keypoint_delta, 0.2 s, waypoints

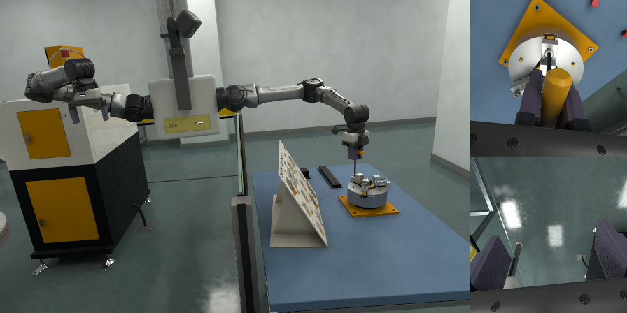R -538 165 1126, 0 100 0, -99 0 -11, 94. L 457 426 1226, 0 100 0, 91 0 42, 17. Base. Camera 628, -3 30 95, 100 9 0

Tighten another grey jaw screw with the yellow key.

R500500500 L500494500490500498510500502 B500500500
